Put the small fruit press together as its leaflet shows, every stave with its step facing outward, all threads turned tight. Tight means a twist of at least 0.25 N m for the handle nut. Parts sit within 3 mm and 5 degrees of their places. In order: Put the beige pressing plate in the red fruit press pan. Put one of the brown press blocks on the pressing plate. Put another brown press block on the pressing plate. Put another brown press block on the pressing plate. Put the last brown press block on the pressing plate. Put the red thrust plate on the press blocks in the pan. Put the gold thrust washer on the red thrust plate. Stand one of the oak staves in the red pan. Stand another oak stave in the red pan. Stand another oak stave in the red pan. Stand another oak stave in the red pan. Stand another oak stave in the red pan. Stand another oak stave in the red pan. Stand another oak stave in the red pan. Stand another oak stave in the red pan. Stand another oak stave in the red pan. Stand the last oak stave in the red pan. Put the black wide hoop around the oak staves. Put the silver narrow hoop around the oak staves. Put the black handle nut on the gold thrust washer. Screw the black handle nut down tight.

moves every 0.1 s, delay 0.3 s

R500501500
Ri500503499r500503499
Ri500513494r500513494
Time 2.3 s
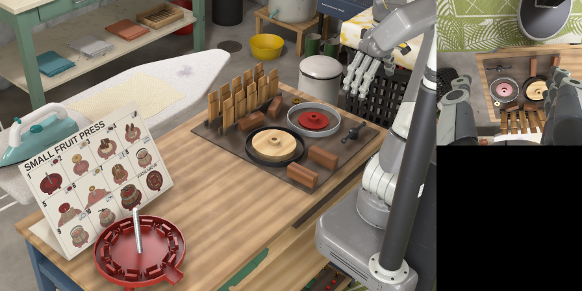C538 R620744649500600500425500434152t500408676i530590678m500590678r470590678e630649554

Ri500520490r500520490
Ri500528483r500528483
Ri500522485r500522485
Ri500511491r500511491
Ri500505495r500505495
Ri500504497r500504497
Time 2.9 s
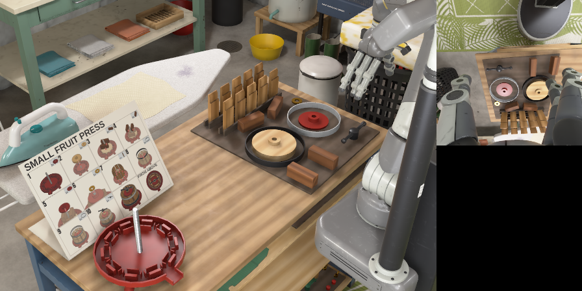C538 R620744649500600500425500434152t500408676i530611668m500590678r470611668e630649554

Rt500501500m500499500
R500500500t500509500m500491500
R500499500t500512500m500488500
R500499500t500511499m500489499
Rt500509499m500490499
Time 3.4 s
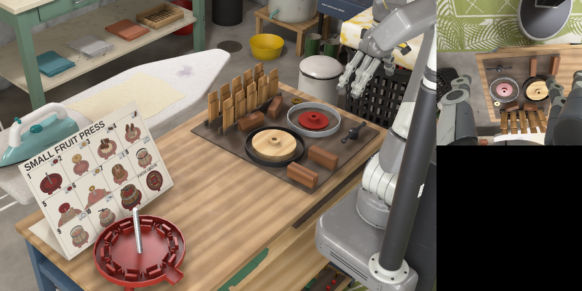C538 R620744649500600500425500434152t500408676i530624657m500590678r470624657e630649554

Rt500507500m500489500
Rt500507500m500488500
Rt500507500m500488500
Rt500507500m500488500
Rt500508500m500488500
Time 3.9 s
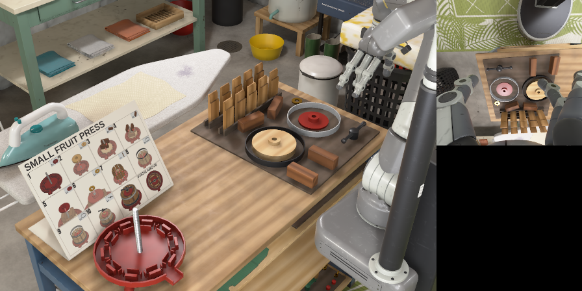C538 R620743649500600500425500434123t500424676i530625657m500570678r470625657e630649554

Rt500508499m500488500
Rt500509500m500488498
Rt500509500m500488492
Rt500510500m500488487
Rt500510500m500491488
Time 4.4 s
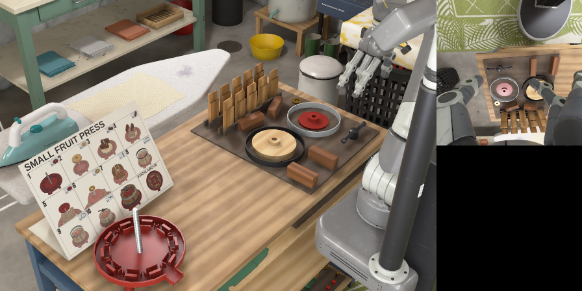C538 R620743649500600500425500434094t500434676i530625657m500551678r470625657e630649554

Rt500510500
Rt500509498m500498495
Rt500511490
Rt500512486
Rt500511487
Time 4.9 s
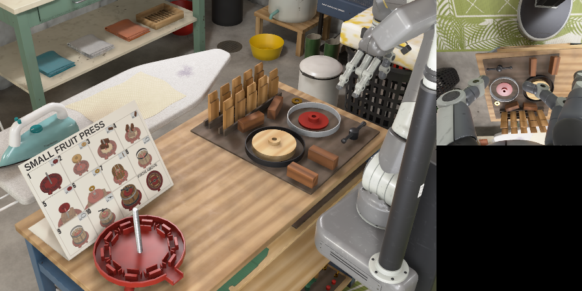C538 R620743649500600500425500434065t500447676i530625657m500536664r470625657e630649554

R500496499t500508498i500498502m500493497r500498502e500495500
R500490499t500496504i500501500m500500499r500501500e500488500
R500484500t500499500m500501500e500482500
R500479500t500501495i500500499m500501500r500500499e499479500
R500474500t500502494m500501501e498478499
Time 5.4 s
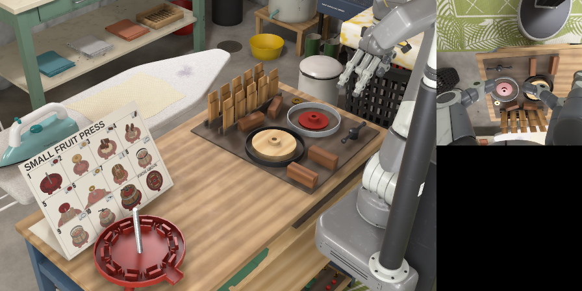C538 R620741649500600500425500434045t500464663i530624657m500532660r470624657e630648554

R500477500i500502498r500502498e499479499
R500481500t500499498e500480500
R500482500t500500499e500480500
R500481500e500480500
R500481500e500480500
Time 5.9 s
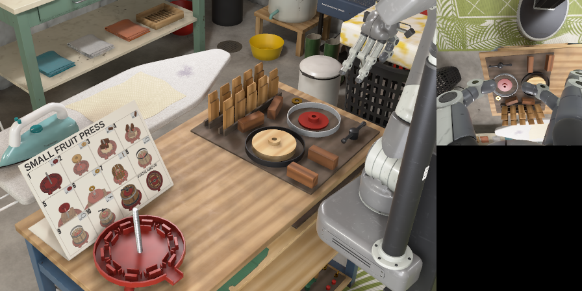C538 R620729649500600500425500434047t500463659i530621660m500534661r470621660e630637554

R500481500e500480500
R500481500e500480500
R500482500e500480500
R500482500e500480500
R500482500e500480500
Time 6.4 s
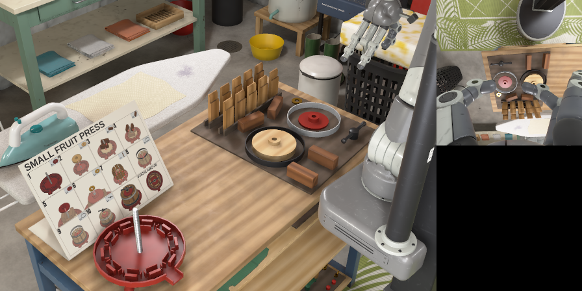C538 R620719649500600500425500434048t500463659i530623658m500534661r470623658e630626554

R500481500e499480500
R500482500e500480500
R499485500e501480501
R500491500e501484501
Re501493500
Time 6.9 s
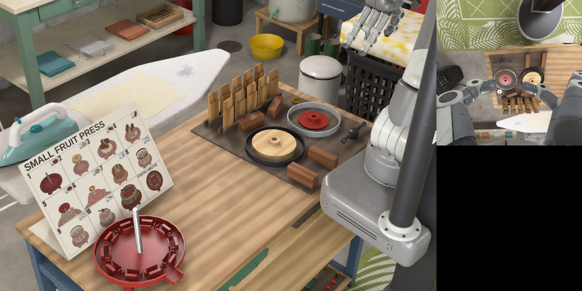C538 R621708649500600500425500434048t500463659i530623658m500534661r470623658e630615554

hold
hold
hold
hold
B498500500
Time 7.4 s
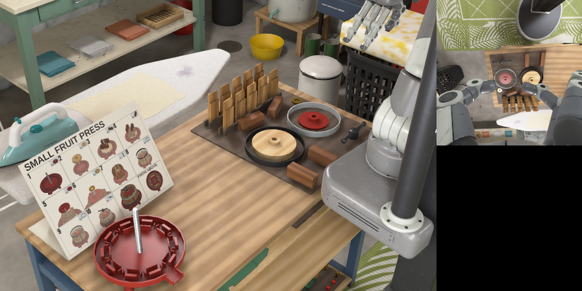C538 R621703649500600500425500434048t500463659i530623658m500534661r470623658e630609554

B489500500
B475500500
B466500500
B467500500
B477500500
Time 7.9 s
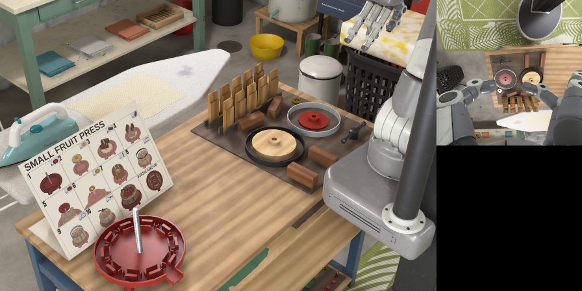C538 R622703647500600500425500434048t500463659i530623658m500534661r470623658e631609553

B492500498
B500500492
B501500482
B500500471
R503500498 B500500461
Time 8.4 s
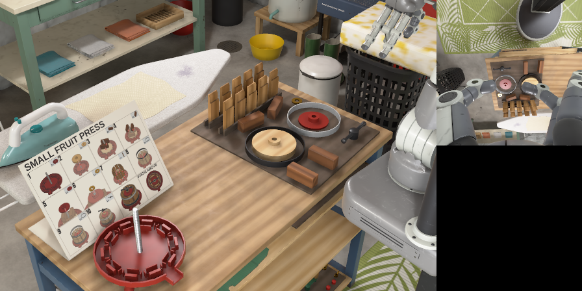C538 R631703637500600500425500434048t500463659i530623658m500534661r470623658e640609542

B500500453
B500500446
B500500438
R502501499 B500500432
B500500428
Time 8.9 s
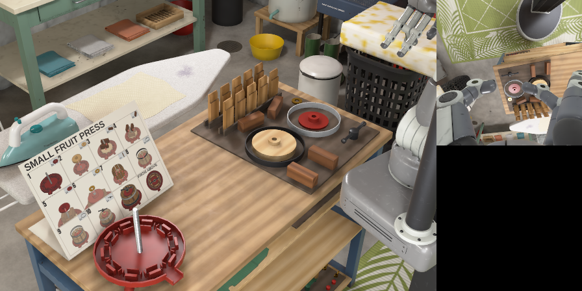C538 R650703636500600500416500445048t500463659i530623658m500534661r470623658e645609541

B500500425
B500500422
B500500421
B500500422
B500500424
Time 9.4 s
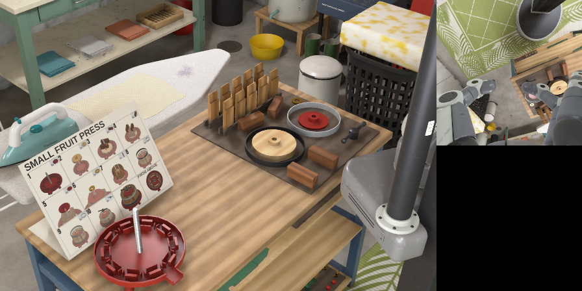C538 R685703624500600500405500470048t500463659i530623658m500534661r470623658e654609534

B500500427
B500500432
B500500438
B500500445
B500500452
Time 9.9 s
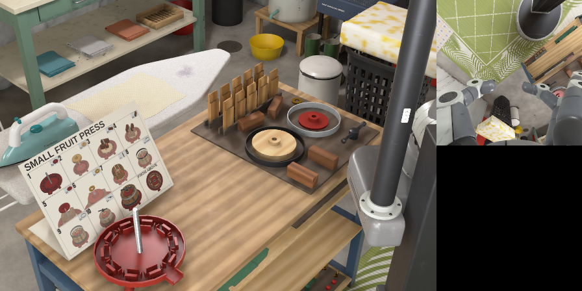C538 R718703602500600500400500499048t500463659i530623658m500534661r470623658e663609524

B500500460
R499501501 B500500470
B500500480
B500500490
R499501501 B505500497
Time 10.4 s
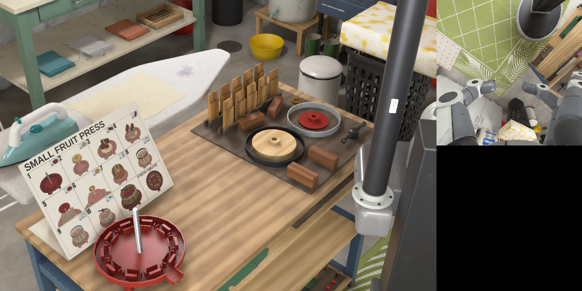C538 R734703584500600500401500517048t500463659i530623658m500534661r470623658e666609517

B518500501
B533500501
B544500500
B548500500
B544500501
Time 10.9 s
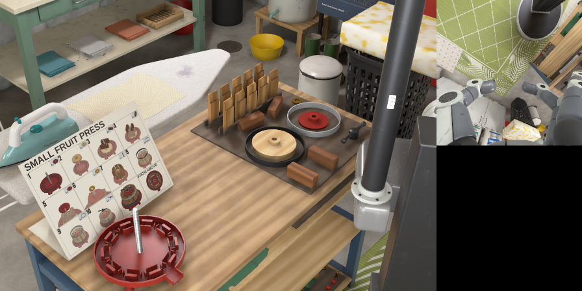C538 R738703584500600501402500521048t500463659i530623658m500534661r470623658e667609518

B534500501
B519500500
B505500502
B500500509
B501500519
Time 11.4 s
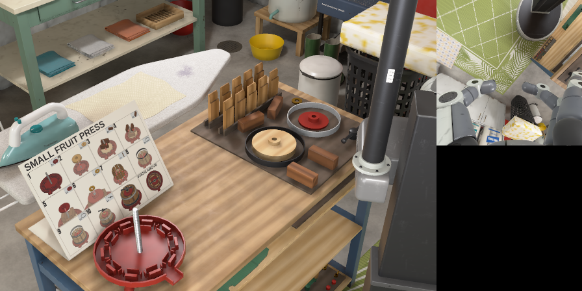C538 R743703606500600500402500520048t500463659i530623658m500534661r470623658e672609541

B502500529
R499501504 B503500538
B503500547
B503500554
B504500560
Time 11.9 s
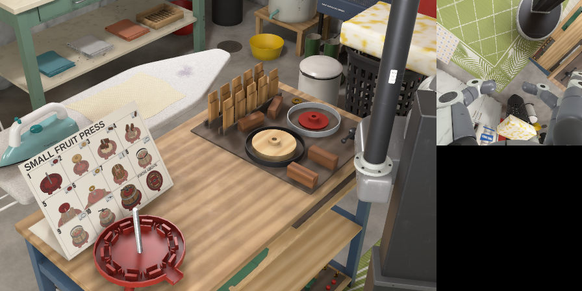C538 R737703616500600500401500514048t500463659i530623658m500534661r470623658e672609545

R499502501 B505501566
B505501571
B505501575
B506501577
B506501578
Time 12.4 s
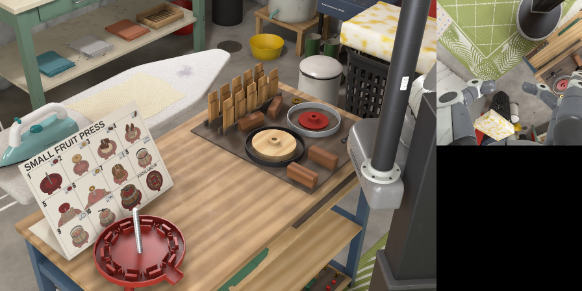C538 R715703640500600500400500491048t500463659i530623658m500534661r470623658e668609556

B506501579
B505501579
B505501576
B505501573
B505501568
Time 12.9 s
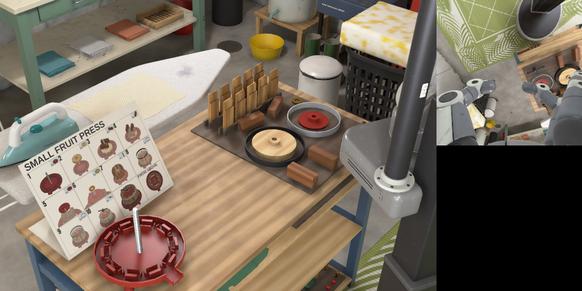C538 R678703663500600500408500462048t500463659i530623658m500534661r470623658e658609568

B505501563
B504501557
B503501550
B503500542
B502500534
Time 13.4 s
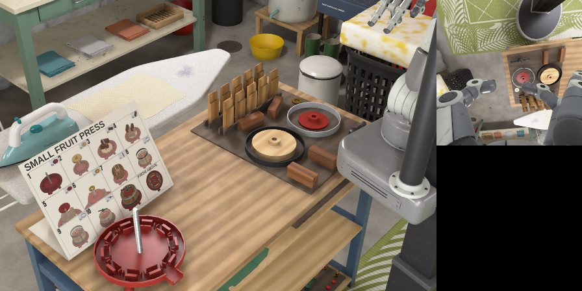C538 R642703673500600500421500439048t500463659i530623658m500534661r470623658e647609577

R501501500 B501500525
B501500516
R502500500
hold
hold
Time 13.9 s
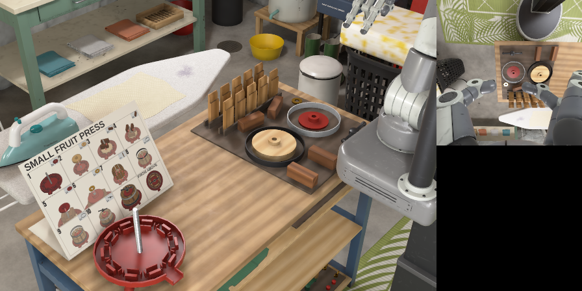C538 R623703674500600500430500429048t500463659i530623658m500534661r470623658e640609580

hold
hold
hold
R496504499500501500500
R491509497500503500500
R483516495500506500500
